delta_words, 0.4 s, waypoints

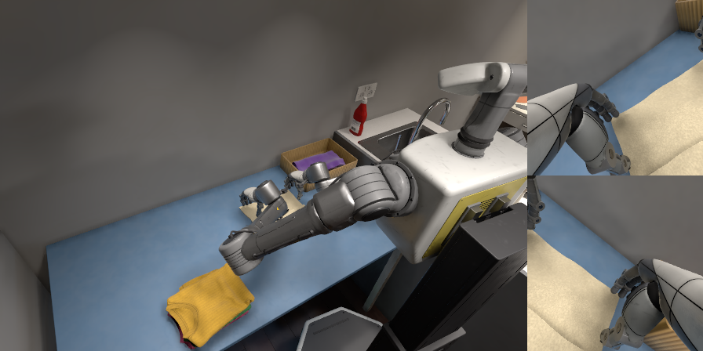R 195 1021 1063, -1 100 2, -55 -2 84, 62, tips 12 12 134, 25 89 136, 6 91 136, -11 92 131. L 12 1020 952, -1 100 2, 55 3 -83, 66, tips 12 -9 134, 25 -91 136, 6 -92 135, -12 -92 131. Base. Camera 1081, 4 66 75, 100 -5 0

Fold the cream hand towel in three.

R left 21 down 11 away 33 tipaway 1 close 10t501504500i500493500m500493500r500492500 L left 23 down 11 away 32 tipaway 0 close 14t502492500i500508500m500508500r500508500 B500500500
